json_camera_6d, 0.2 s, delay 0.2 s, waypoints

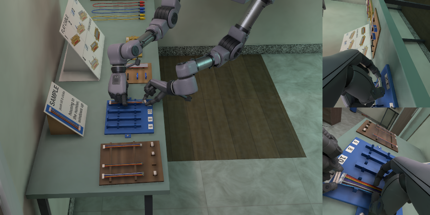R -156 -19 1830, 13 75 64, -12 66 -75, 6, tips 15 31 109, 22 58 110, 5 45 62, -12 43 56, -28 40 51. L -66 -31 1831, -73 63 25, 37 69 -62, 10, tips 16 -29 124, 22 -65 125, 5 -45 63, -12 -43 55, -28 -40 51. Base. Camera 1146, 1 -78 -62
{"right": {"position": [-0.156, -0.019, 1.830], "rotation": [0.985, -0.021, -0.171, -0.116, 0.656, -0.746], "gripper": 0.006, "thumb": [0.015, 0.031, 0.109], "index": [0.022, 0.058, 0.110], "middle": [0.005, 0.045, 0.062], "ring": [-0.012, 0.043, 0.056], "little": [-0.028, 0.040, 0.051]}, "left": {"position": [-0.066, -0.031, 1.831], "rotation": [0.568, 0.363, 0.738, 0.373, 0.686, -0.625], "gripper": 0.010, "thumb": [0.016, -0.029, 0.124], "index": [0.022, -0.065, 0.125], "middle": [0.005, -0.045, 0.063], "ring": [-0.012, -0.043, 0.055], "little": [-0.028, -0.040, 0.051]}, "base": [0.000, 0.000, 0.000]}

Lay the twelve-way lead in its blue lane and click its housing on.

{"right": {"position": [-0.155, -0.018, 1.832], "rotation": [0.985, -0.022, -0.171, -0.115, 0.655, -0.747], "gripper": 0.000, "thumb": [0.017, 0.040, 0.105], "index": [0.022, 0.052, 0.107], "middle": [0.005, 0.045, 0.062], "ring": [-0.012, 0.043, 0.056], "little": [-0.027, 0.039, 0.051]}, "left": {"position": [-0.068, -0.028, 1.828], "rotation": [0.594, 0.387, 0.705, 0.309, 0.699, -0.644], "gripper": 0.000, "thumb": [0.017, -0.041, 0.121], "index": [0.021, -0.054, 0.122], "middle": [0.005, -0.045, 0.063], "ring": [-0.012, -0.042, 0.056], "little": [-0.027, -0.040, 0.051]}, "base": [0.000, 0.000, 0.000]}
